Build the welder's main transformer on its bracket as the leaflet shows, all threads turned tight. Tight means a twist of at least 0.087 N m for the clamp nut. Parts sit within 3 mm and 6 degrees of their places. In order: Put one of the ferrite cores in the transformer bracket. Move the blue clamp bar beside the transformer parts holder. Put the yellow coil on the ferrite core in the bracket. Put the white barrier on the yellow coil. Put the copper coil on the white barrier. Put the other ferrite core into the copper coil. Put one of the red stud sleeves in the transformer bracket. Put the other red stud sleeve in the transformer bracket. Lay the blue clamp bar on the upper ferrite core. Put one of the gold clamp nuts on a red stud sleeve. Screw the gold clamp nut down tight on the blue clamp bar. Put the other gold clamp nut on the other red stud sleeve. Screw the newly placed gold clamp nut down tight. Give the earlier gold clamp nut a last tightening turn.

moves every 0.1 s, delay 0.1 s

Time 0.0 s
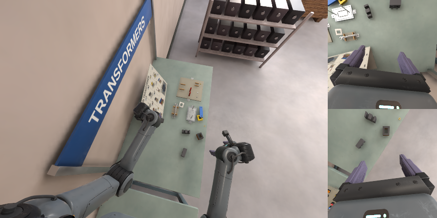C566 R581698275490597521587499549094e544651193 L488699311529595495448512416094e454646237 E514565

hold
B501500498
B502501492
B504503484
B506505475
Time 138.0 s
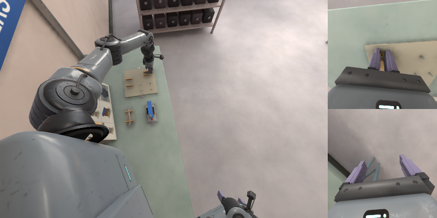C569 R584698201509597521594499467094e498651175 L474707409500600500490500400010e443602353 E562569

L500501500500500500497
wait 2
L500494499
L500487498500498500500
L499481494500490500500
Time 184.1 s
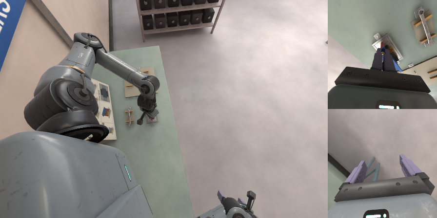C569 R584699201509597521594499467094e498651175 L479688310500600500421500562009e423597352 E562569

L501500500500541500500
L500500500500549500500
L500500500500550499500
L500500500500551500500
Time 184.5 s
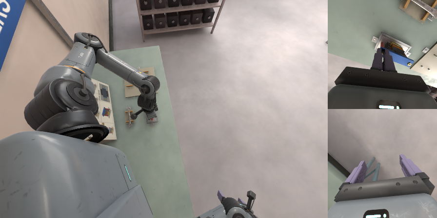C569 R584699201509597521594499467094e498651175 L479688310500600500478500598009e423597352 E562569

L500500500500551500500
L500500500500551500500
L500500500500551500500
L500500500500551500500
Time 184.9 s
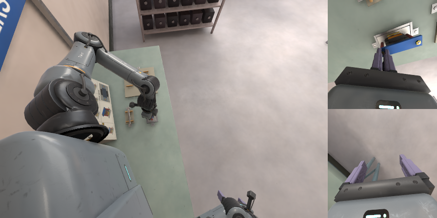C569 R584699201509597521594499467094e498651175 L479688310500600500553500585009e423597352 E562569

L500500500500551500500
L500500500500551500500e502496503
L500500500500551500500
L500500500500552500500
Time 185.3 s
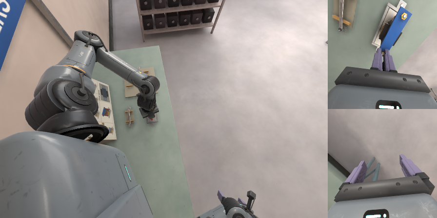C569 R584698201509597521594499467094e498651175 L479688310500600500597500524010e424596353 E562569

L501500500500552500500
L500500501500552500500
L501500501500551500500
L501500500500550500500
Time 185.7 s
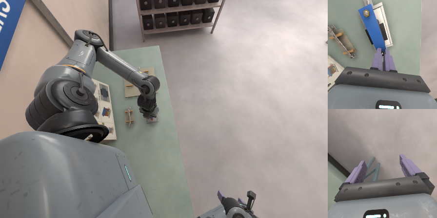C569 R584698201509597521594499467094e498651175 L479688310500600500586500448010e425595353 E562569

L500500499499551500500
L500500499499552500500
L500500500500551499500
L500500500500551499500
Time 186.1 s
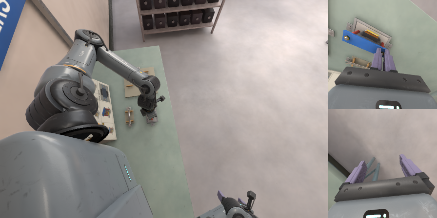C569 R584698201509597521594499467094e498651175 L479688310500600500525500403010e425595353 E562569

L500500500500548500500
L500500500500530500500
hold
hold
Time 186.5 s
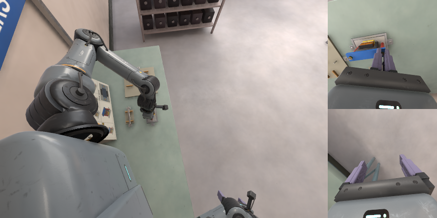C569 R584698201509597521594499467094e498651175 L479688310500600500480500402010e425594353 E562569

hold
L500500500500501500512
hold
hold
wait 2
